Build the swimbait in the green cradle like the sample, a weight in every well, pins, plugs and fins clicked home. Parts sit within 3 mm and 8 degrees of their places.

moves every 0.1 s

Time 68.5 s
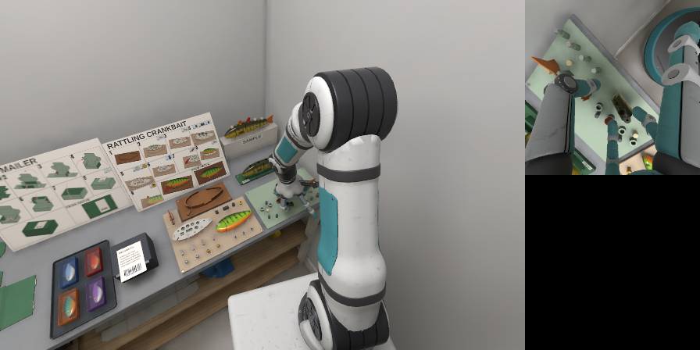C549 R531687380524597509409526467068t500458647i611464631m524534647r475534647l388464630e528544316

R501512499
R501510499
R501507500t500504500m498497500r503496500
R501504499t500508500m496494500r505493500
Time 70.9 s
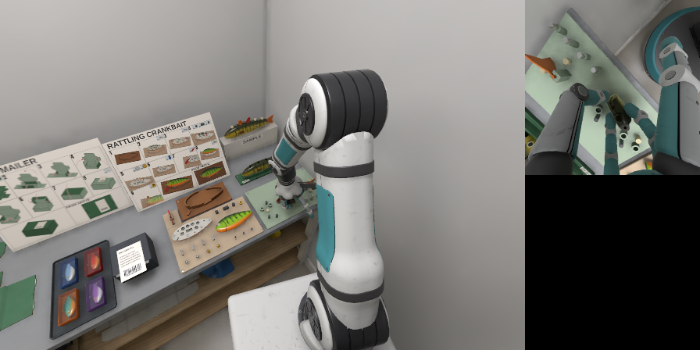C549 R531689382524597509410526466032t500479645i598468640m518520646r483518646l403469641e527546319

R499477531498498499500
R498477543497497499500
R498477551497496499500
R497477554498497499500
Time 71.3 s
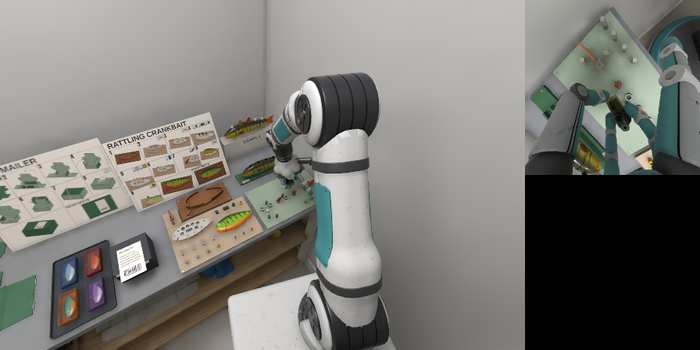C549 R530679402526596506412526460032t500479645i598468640m518520646r483518646l403469641e527549323

R497479555498497499500
R497482556498496498500
R497485557498496498500
R497490555498496499500
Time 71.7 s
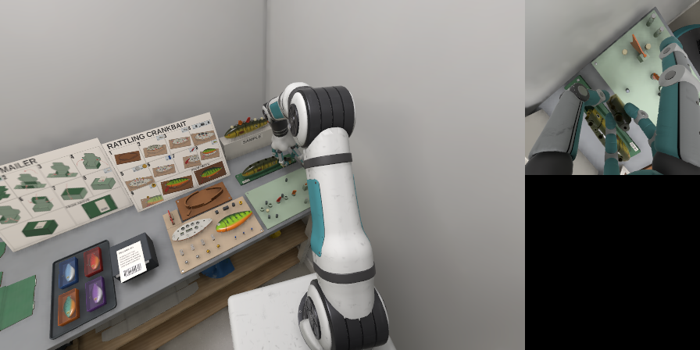C549 R528672426528596503415526454032t500479645i598468640m518520646r483518646l403469641e526560335

R498497551499496500500
R498504547499497499500
R499515539499497499500
R499525530499497499500
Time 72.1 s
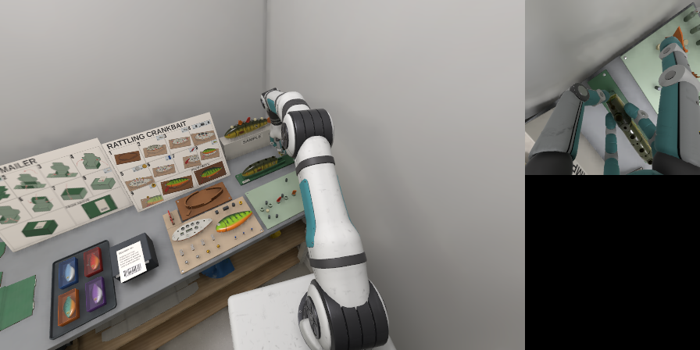C549 R528677445529596501418525449032t500479645i598468640m518520646r483518646l403469641e525580348

R500527518
R500523507
R501512501
hold
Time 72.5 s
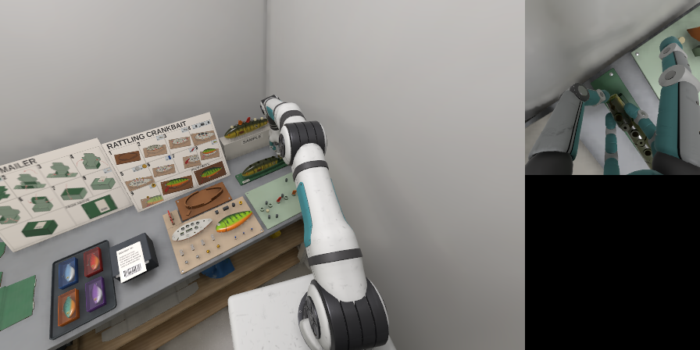C549 R528685448529596501418526449032t500479645i598468640m518520646r483518646l403469641e524591352

hold
R500499500
R500500499
R498504497
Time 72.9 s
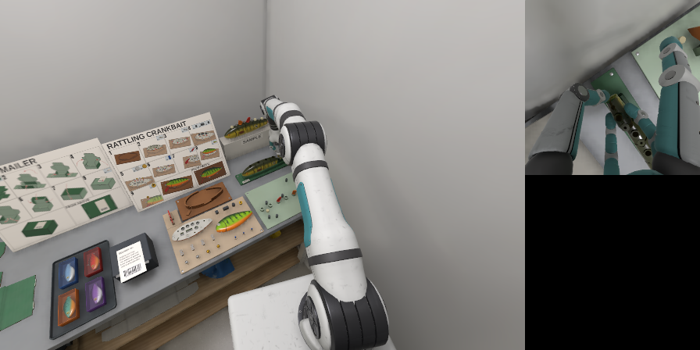C549 R527686448529596501418526449032t500479645i598468640m518520646r483518646l403469641e524591352

R496507497501500500500
R497506498
R499504499
R499502501i499500500
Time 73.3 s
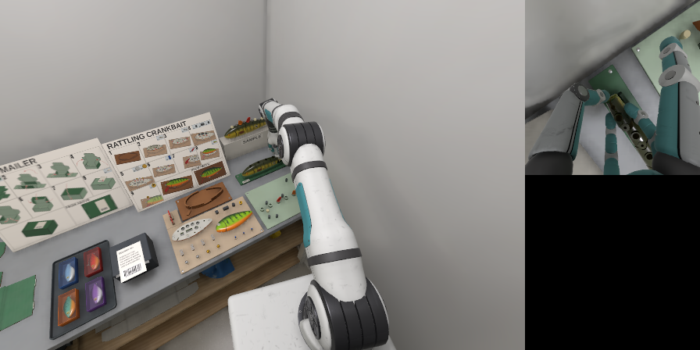C549 R526688448529596502418526449032t500479645i598468640m518520646r483518646l403469641e523591353

R499502501501500500500
R501501499504500502500
R502500496507500504500
R502501494508500504500
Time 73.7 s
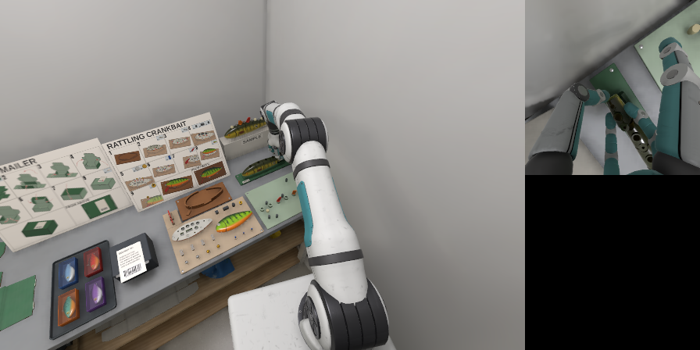C549 R526689448526596509417527451032t500479645i597468641m518519646r483518646l403469641e524587351

R502501494507500504500
R501502496504500503500
R500503498
R500503499r504500499
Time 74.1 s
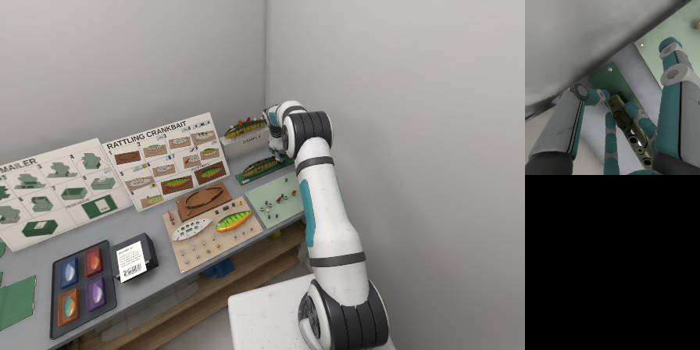C549 R526691447523596514416527452030t500479645i597468641m519518646r484516645l403469641e525582349

R499502498
R498501498
R498500498
hold
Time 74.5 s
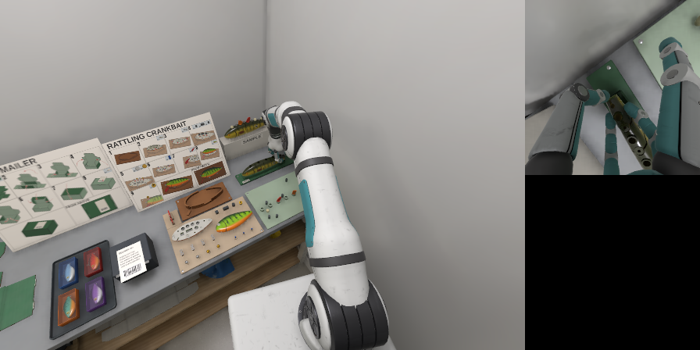C549 R525691447523596514416527452031t500479645i597468641m518518646r483517646l403469641e525582349

hold
hold
hold
R501498499
R501496499
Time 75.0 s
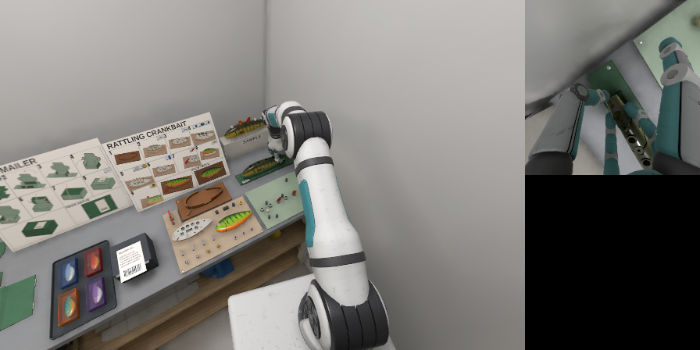C549 R525691447523596514416527452031t500479645i597468641m518519646r483517646l403469641e525582349

R501495500500499498500
R501496500500499496500
R501497500500499496500
R501497500500499497500
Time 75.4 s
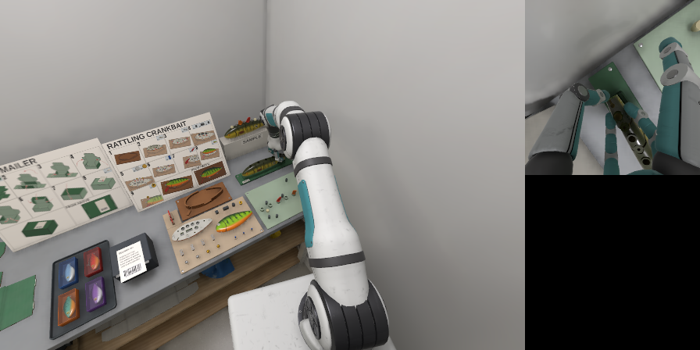C549 R525690447527595514418530451031t500479645i597468641m518519646r483517646l403469641e524582349

R501498500500499497500
hold
R500498500500500499500
R501498499
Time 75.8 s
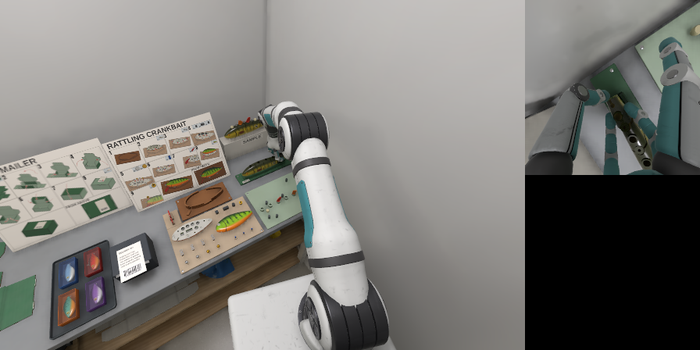C549 R525689447530594514420533450031t500479645i597468641m518519646r483517646l403469641e523583349

hold
hold
R500499499502500496500
R500500498504500493500
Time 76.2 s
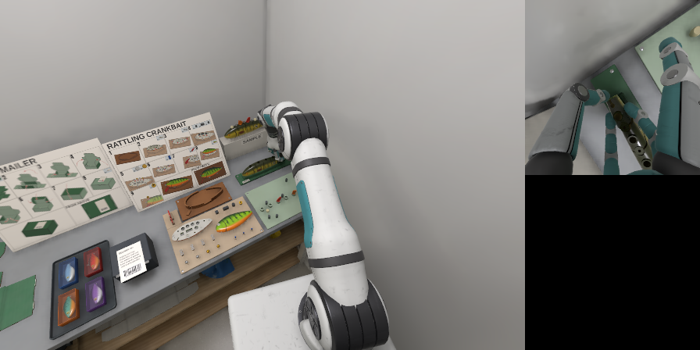C549 R526689447532594515420535451031t500479645i597468641m518519646r483517646l403469641e522583349

R499502498
R500502498
R500502499
R499501499
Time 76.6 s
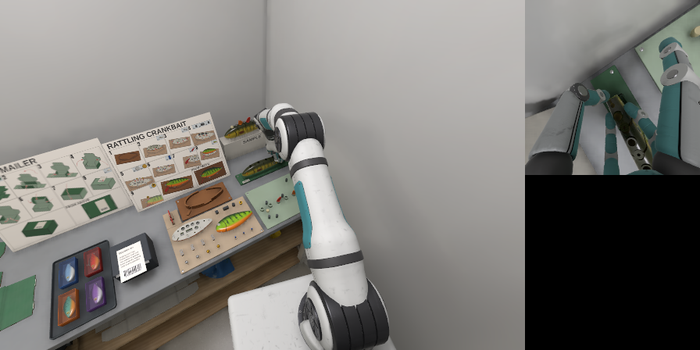C549 R525690447536592517422539452031t500479645i597468641m518519646r483517646l403469641e521583349

R499500498
R499499498
R500499498
hold
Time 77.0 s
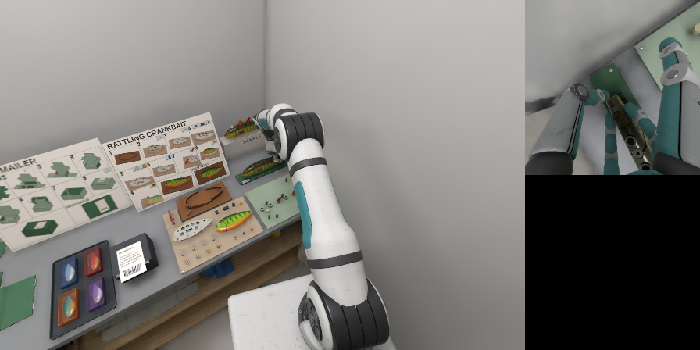C549 R525691446536592517422539452031t500479645i597468641m518519646r483517646l403469641e521583349

hold
R501499500
hold
hold
